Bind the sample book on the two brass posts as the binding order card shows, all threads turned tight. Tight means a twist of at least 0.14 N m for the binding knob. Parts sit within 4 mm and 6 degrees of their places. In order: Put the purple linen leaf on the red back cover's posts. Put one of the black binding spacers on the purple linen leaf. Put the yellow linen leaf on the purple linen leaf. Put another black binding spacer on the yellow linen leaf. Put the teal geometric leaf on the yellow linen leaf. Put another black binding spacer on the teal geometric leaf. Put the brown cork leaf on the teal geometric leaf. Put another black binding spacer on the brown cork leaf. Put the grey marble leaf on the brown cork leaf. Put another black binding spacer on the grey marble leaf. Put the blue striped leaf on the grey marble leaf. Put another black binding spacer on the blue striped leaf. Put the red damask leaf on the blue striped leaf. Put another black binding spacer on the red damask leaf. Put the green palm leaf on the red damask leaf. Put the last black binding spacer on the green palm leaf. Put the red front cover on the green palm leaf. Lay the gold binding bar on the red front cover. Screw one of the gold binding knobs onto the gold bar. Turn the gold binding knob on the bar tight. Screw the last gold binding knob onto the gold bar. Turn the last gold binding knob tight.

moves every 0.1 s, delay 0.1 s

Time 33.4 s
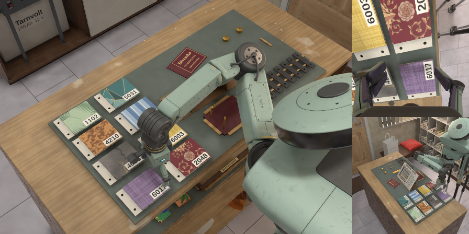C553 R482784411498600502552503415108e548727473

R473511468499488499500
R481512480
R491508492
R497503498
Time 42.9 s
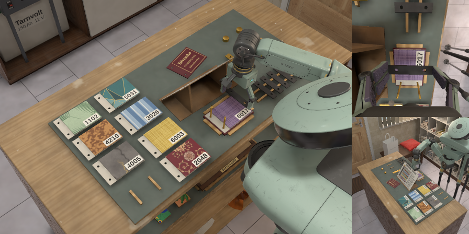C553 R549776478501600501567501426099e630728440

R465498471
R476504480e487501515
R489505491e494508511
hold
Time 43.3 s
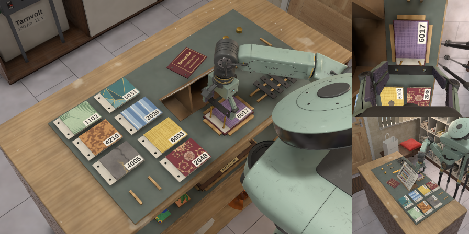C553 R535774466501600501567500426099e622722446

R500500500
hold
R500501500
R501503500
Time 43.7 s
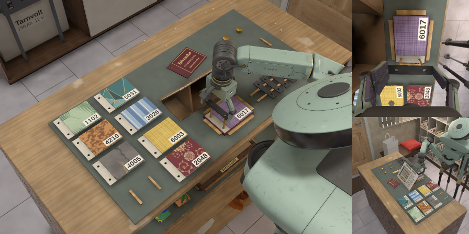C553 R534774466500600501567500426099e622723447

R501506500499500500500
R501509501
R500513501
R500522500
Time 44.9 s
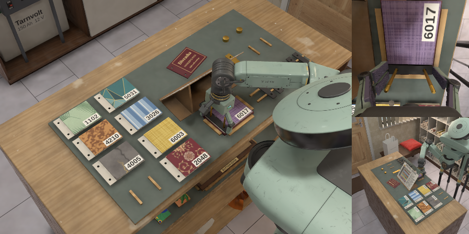C553 R534792466500600501567501425103e623731449

hold
hold
hold
hold
R495493496
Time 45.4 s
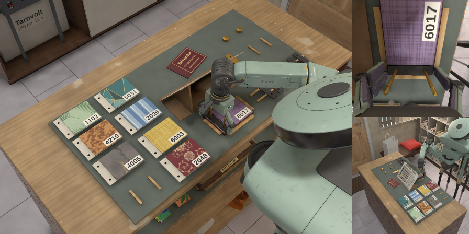C553 R534793466500600500567500426108e623731449

R488486490
R475484478
R463488469500500500497e465486522
R454493468e454497533
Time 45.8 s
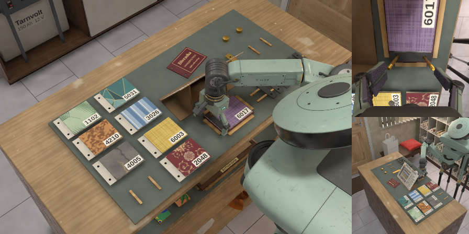C553 R527788460500600500567500425107e619728452

R447496471e443504538
R444497478e438500533
R442497485e435501528
R441498491500501501500e434507524
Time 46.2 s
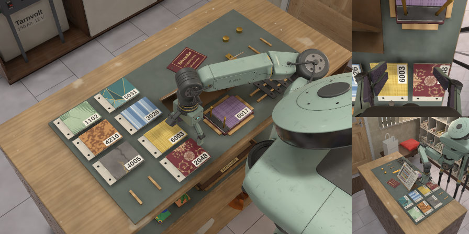C553 R506786449501600500567500425105e597726466

R444502496e440507517
R456507498e454505510
R472511499
R488509500
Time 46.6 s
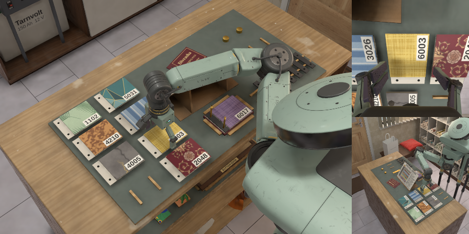C553 R485787447501600500566499425105e573728473

hold
R500501501
hold
R500501500
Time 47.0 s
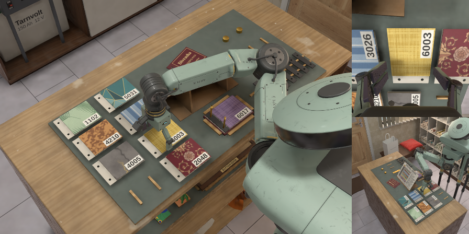C553 R483789447500600500566500425105e570729474

R500505500
R500510500
R500511500
R501508500500500500485
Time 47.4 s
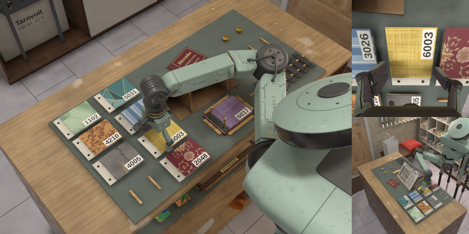C553 R483792447500600500566500425105e570730474

hold
hold
hold
hold
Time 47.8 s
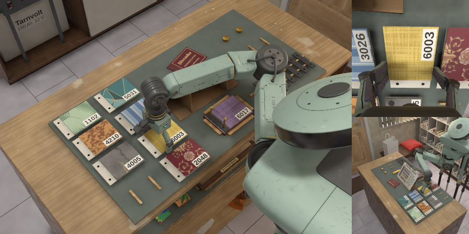C553 R484793447500600500566500425100e570731475

hold
R500490500
R502479499
R511467494
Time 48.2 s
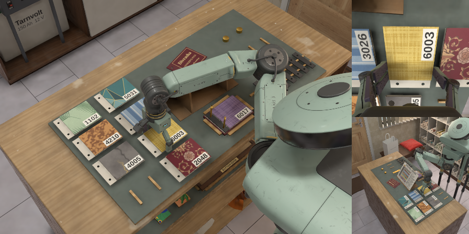C553 R484791447500600500566500425099e570730474

R523462488
R538470483
R548483484
R553491497499499499500
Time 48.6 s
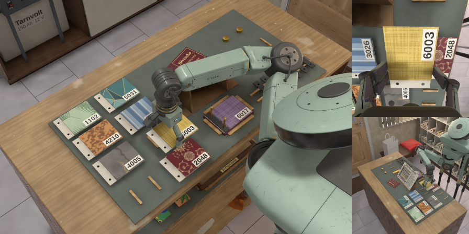C553 R495778442499600501566501425099e578724471

R553493514
R550494530
R546494537e550518481
R544494540e546504473
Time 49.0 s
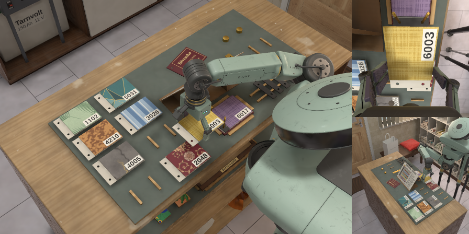C553 R515775449499600499567500425099e601730465

R544494542e545499469
R544496541501500499500e540491465
R542499539e533498470
R533504530e522505481
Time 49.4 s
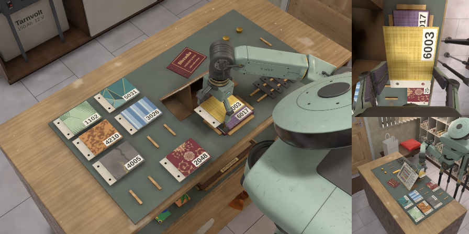C553 R533773465500600500567500426099e619731453

R522507521
R510506510
hold
hold
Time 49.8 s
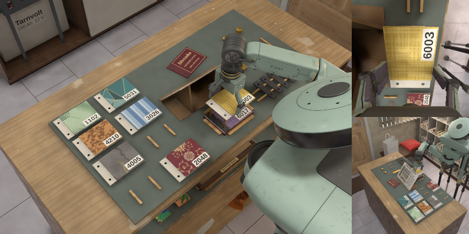C553 R541775472500600500567500426099e626734448

hold
R500501500
R500503500
R500507500
R500512500
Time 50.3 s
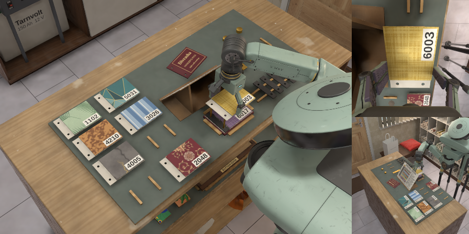C553 R541775472500600500567500426099e626734448

R500521500
R500529500
R500530500
R500526500
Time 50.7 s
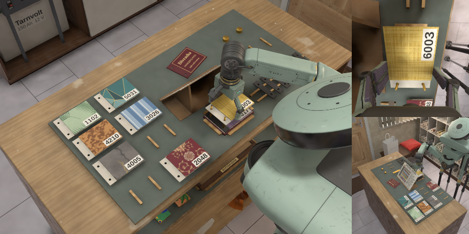C553 R541783472500600500567500425099e627738448

R500516500
R500508500500500500510
R500503500500500500508
hold
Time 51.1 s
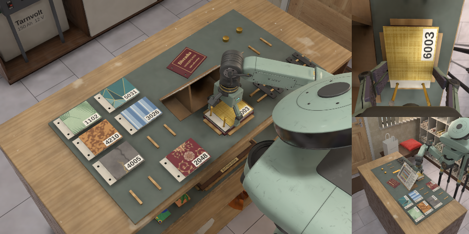C553 R541791472500600500567500425101e628742448

R500501500
hold
hold
hold
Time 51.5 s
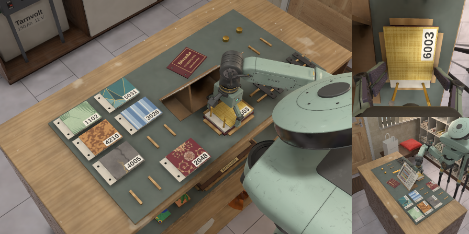C553 R541791472500600500567500425107e628742448

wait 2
R504493503
R510487509
R521486519
R532488528e514492481
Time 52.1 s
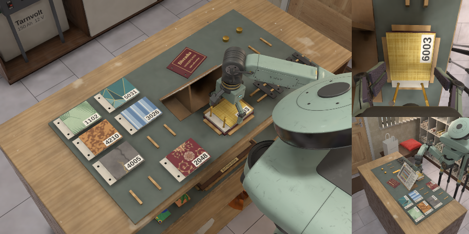C553 R546787476500600500567500426107e629741446

R540493534e515485476
R543496535
R543498535
R544500535
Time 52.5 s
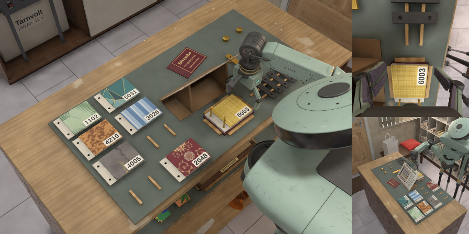C553 R560785488500600499567500426107e634738439

R544502535501501500500
R541504532
R531508524
R519511515
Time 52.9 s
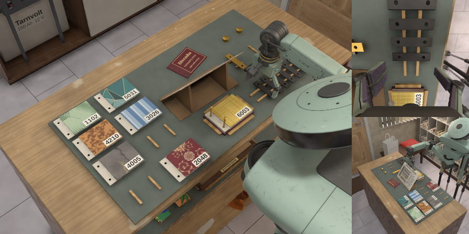C553 R578786501499600500566500425107e637741436

R508509507
hold
hold
hold
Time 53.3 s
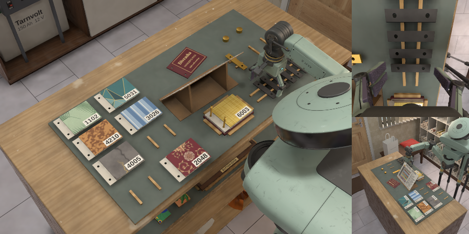C553 R581789504499600500566500425107e638744435

R499505500500500499500
R498510499
R498511499
R499508499500500500482
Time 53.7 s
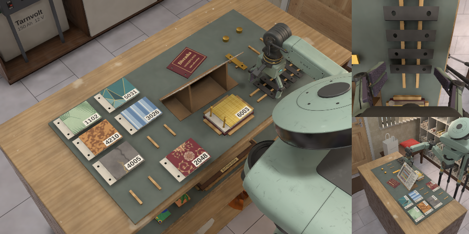C553 R580792503500600500566500425107e638745435

hold
hold
R500499500
hold
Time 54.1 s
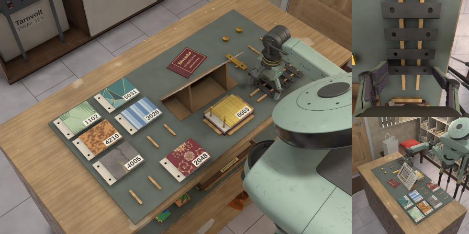C553 R580793503500600500566500425100e638745435

hold
hold
R500491500
R497481498
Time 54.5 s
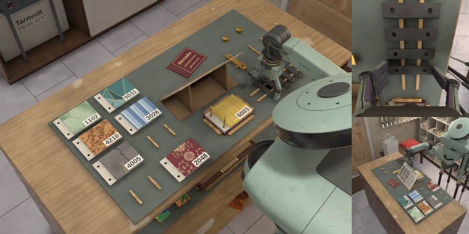C553 R580793503500600500566500425099e638745435

R486473489e496473497
R474473478e493464496
R464477470e493470498
R459484466e492482503
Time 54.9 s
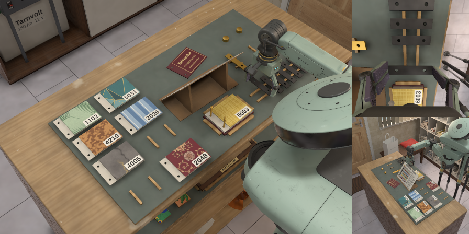C553 R573782498501600500566500425099e636735434

R457488464e491486506
R456488463e488488510
R456487464e486492515
R455487464
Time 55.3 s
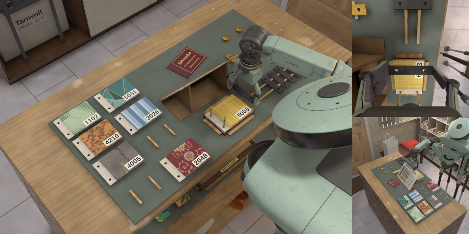C553 R556777483501600501566500425099e633728436

R456490464
R458494465
R467500472
R478504481
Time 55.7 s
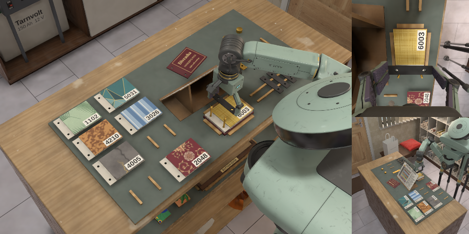C553 R538773469501600501566500425099e625723443

R490505491
R497502497
hold
hold
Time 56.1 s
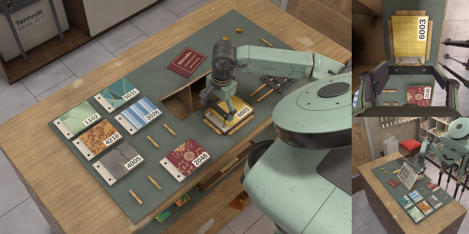C553 R534775466501600500566500425099e622722446

R500502501500500501500
R500505501
R500508501
R500512500
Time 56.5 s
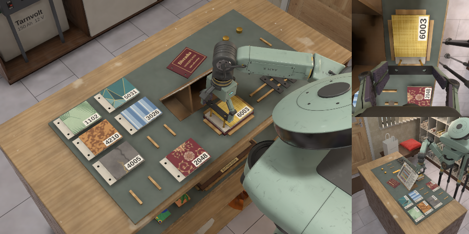C553 R534776466500600500566500425099e622722446

R500520500
R500527500
R500528500
R500525500
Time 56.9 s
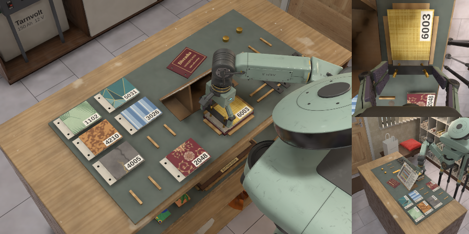C553 R534785466500600500566500425099e623725447

R500516500
R500508500500500500510
R500503500500500500508
R500502500
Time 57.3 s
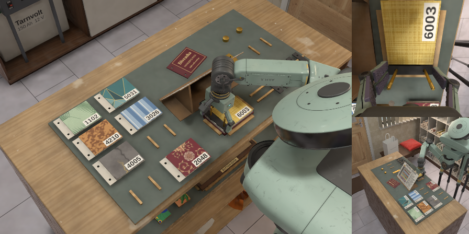C553 R534791466500600500566500425104e623729449

hold
hold
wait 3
R496493496
R489486490
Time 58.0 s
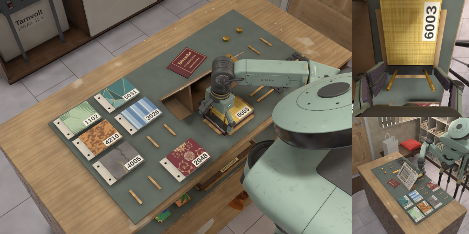C553 R534791466500600500566500425108e623729449

R476485479e481499517
R464489470e469498526
R455494467e457501534
R450496469e447500536
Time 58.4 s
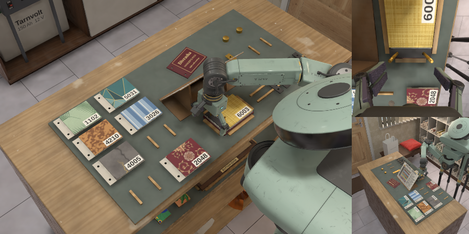C553 R525786458500600500566500425108e616727454

R447499478e442497531
R446500489e440502528
R447500505e444512525
R448500521e450513519
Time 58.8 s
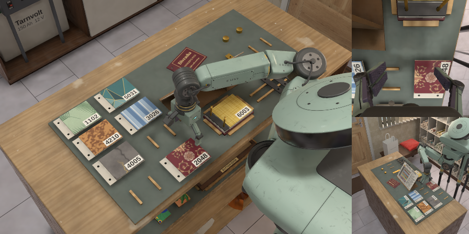C553 R504785449501600500566500425108e592726468

R451501532
R453500537
R453499539
R454500539
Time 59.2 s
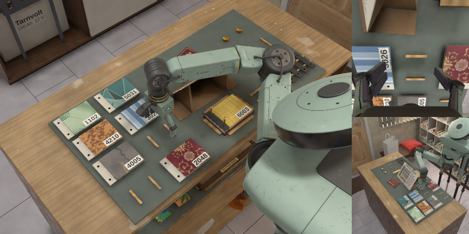C553 R484785460501600499566499425108e572730474

R455500538
R455500539
R454500539
R454500539
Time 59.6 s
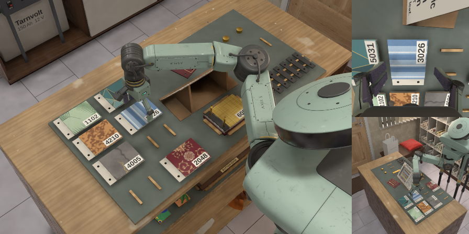C553 R465785475501600499566498425108e554732475

R455501539e453501489
R458504537
R467508528
R478512517502499501500
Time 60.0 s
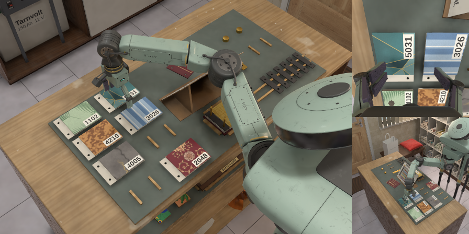C553 R446785490501600498566498425108e534734471

R490509510
hold
hold
hold
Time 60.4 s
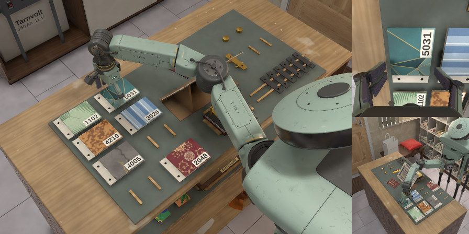C553 R441789494500600500567500426108e527736469

hold
hold
R500506500500501500500
R500511500
R500512500
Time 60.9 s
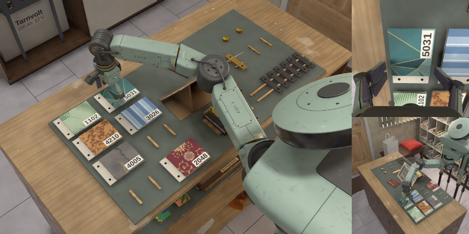C553 R441789495500600500566500425108e527737470

R500508500500500500482
hold
R500500500
hold
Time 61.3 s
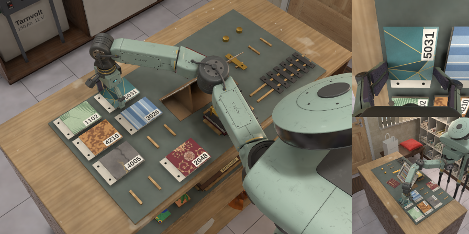C553 R441793495500600500566500425102e527738470

hold
hold
R500490499
R502479497
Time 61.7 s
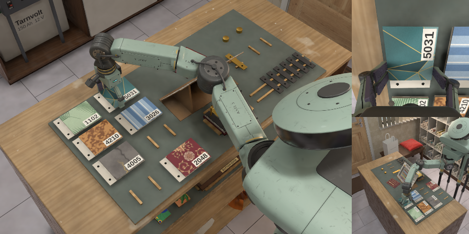C553 R441793495500600500566500425099e527738470

R508467488
R515463478
R524470465
R530484457
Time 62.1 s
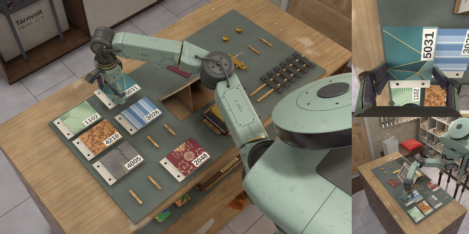C553 R444781490500600501566501425099e531732470

R534493451
R535495452
R537496451
R538497452
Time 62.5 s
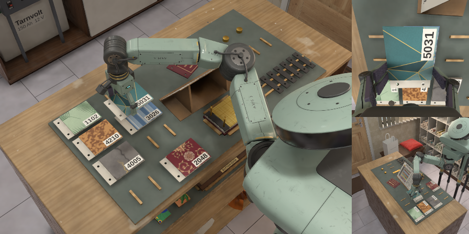C553 R456776471499600501566501425099e546726472

R538498454
R540498455e528507505
R545497461e532512506
R549497470
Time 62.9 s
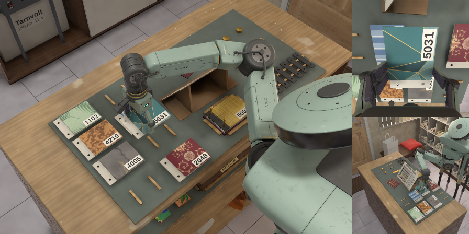C553 R472775452499600501566502425099e560723472

R555497483
R557497497
R557497512e561506489
R555497522e562508485
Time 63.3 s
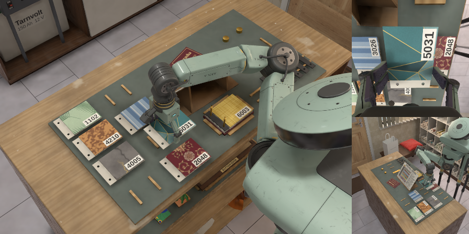C553 R493774444499600501566502425099e578726472

R553497529e559513483
R552498532e555517481
R550498533e552508474
R550498533e552496465
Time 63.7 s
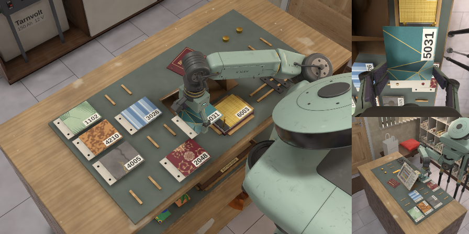C553 R515772455499600500566501425099e603731465

R550499533500500499500e546496464
R547502531e539494464
R535506525e527498474
R524507519e517502484
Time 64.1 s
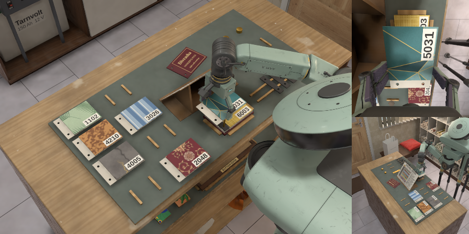C553 R537773469500600500566500425099e625730448

R511506510
hold
hold
hold
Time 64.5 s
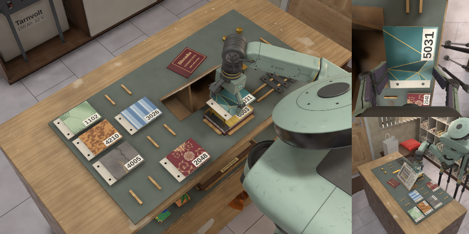C553 R542775472500600500566500425099e626732446

R499501500
R499503500
R499507500
R500511500
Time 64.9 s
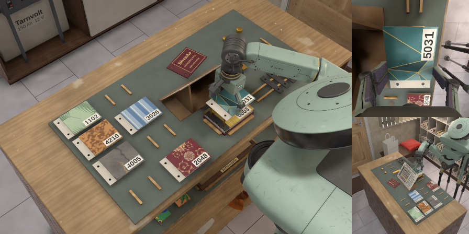C553 R541775472500600500566500425099e626732447

R500519500
R500525500
R500527500
R500523500
